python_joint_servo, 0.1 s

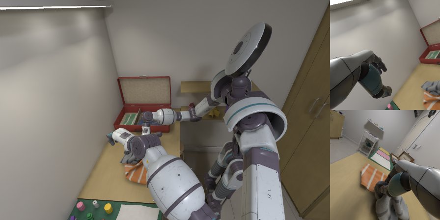R joints 27 27 -21 97 79 -79 -60, 586 -97 117, 2 27 -96, 8 96 27, 0, tips 27 52 153, 24 73 157, 6 65 151. L joints 63 75 -47 128 63 -43 29, 614 237 496, 40 -24 -88, -76 45 -47, 56, tips 21 -20 153, 30 -96 155, 6 -97 154. Torso joints 569. Base. Camera 326 744 1056, 9 -82 -56, -100 -8 -6
right.servo_j([0.477, 0.480, -0.372, 1.689, 1.387, -1.376, -1.053])
right.gripper.move(0.000)
right.move_thumb(0.027, 0.052, 0.153)
right.move_index(0.024, 0.073, 0.157)
right.move_middle(0.006, 0.065, 0.151)
left.servo_j([1.103, 1.302, -0.823, 2.232, 1.103, -0.747, 0.502])
left.gripper.move(0.056)
left.move_thumb(0.021, -0.020, 0.153)
left.move_index(0.030, -0.096, 0.155)
left.move_middle(0.006, -0.097, 0.154)
torso.move(0.569)
base.move(0.000, 0.000, 0.000)

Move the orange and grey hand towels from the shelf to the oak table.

right.servo_j([0.431, 0.503, -0.355, 1.747, 1.361, -1.347, -1.011])
right.move_thumb(0.025, 0.079, 0.142)
right.move_index(0.029, 0.044, 0.147)
right.move_middle(0.006, 0.064, 0.151)
left.servo_j([1.103, 1.301, -0.823, 2.232, 1.102, -0.748, 0.503])
left.move_middle(0.005, -0.097, 0.154)
